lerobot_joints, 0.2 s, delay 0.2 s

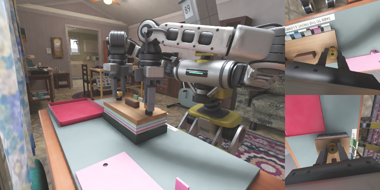R joints 118 28 -106 88 114 -89 138, 466 -116 116, 0 0 -100, -99 -15 0, 31. L joints 106 23 -89 85 105 -99 -142, 465 78 117, 0 0 -100, 42 91 0, 29. Torso joints 236. Base. Camera 741 407 255, -59 -77 -24, -80 60 2
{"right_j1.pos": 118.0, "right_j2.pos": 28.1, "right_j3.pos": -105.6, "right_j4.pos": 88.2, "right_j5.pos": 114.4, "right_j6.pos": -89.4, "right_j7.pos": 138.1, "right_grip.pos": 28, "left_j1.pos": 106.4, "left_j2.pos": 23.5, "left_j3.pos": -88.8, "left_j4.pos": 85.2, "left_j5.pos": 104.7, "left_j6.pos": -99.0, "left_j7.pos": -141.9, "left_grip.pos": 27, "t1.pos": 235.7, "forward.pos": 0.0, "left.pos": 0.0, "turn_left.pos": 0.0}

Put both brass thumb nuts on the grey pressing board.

{"right_j1.pos": 114.0, "right_j2.pos": 29.0, "right_j3.pos": -99.8, "right_j4.pos": 88.2, "right_j5.pos": 110.7, "right_j6.pos": -92.8, "right_j7.pos": 88.3, "right_grip.pos": 0, "left_j1.pos": 109.6, "left_j2.pos": 23.5, "left_j3.pos": -93.4, "left_j4.pos": 85.4, "left_j5.pos": 107.8, "left_j6.pos": -95.8, "left_j7.pos": -91.3, "left_grip.pos": 0, "t1.pos": 235.7, "forward.pos": -0.1, "left.pos": 0.0, "turn_left.pos": 0.0}
